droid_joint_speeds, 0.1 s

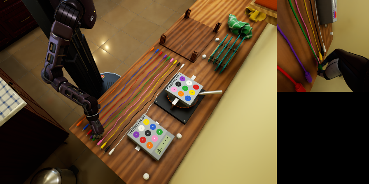R joints -33 32 36 98 -3 -54 10, 205 -605 36, -34 -55 -77, 85 -52 -1, 2, tips 13 29 104, 13 50 105, 6 37 57, -8 33 51, -17 33 46. Torso joints 800. Base. Camera 476 -764 942, -7 46 -89, 99 12 -2

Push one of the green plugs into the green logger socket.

[0.00, 0.00, 0.00, 0.00, 0.00, 0.00, 0.00, 1.00, -0.003, 0.010, -0.006, 0.000, 0.000, 0.000, 0.000, 0.000, 0.000, 0.000, 0.000, 0.000, 0.000, 0.000, 0.000, 0.000, 0.000, 0.000, 0.00]
